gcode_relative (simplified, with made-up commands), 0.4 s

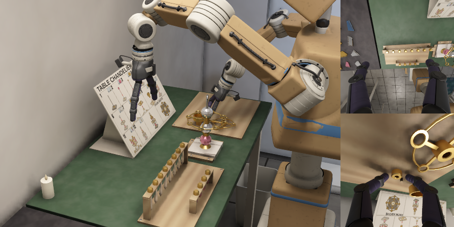R 455 -333 21, 42 15 -89, -35 94 0, 38, tips 0 -28 146, 0 27 146. L 461 276 334, 0 0 -100, 0 -100 0, 126, tips 0 75 146, 0 -74 147. Base. Camera -74 1383 934, 34 -82 -45, -93 -38 0

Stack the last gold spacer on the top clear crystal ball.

T1 G91 G1 X0.2 Y-0.2 Z-3.7 A0.0 B0.0 C0.0 S30.6
T1 M100 (thumb) 0.0 5.6 0.5
T1 M100 (index) 0.0 -5.7 -0.3
T2 G91 G1 X-0.1 Y0.3 Z0.0
